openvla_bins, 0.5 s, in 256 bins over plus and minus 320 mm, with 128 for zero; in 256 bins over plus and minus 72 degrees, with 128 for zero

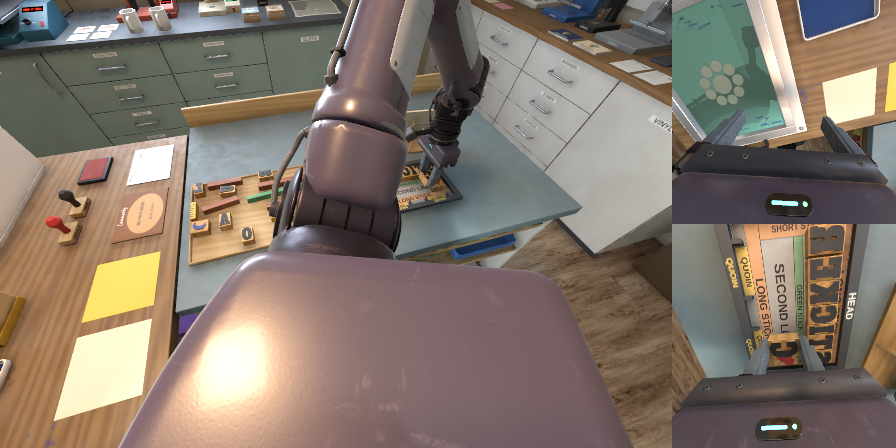R 254 -134 731, 0 60 80, -28 -77 58, 41. L -459 315 247, 0 60 80, 9 -80 60, 110. Base. Head -85 53. Camera 1424, 0 -60 -80

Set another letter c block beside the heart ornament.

128 129 128 128 128 128 82 128 128 128 128 128 128 255 128 128 128 128 128
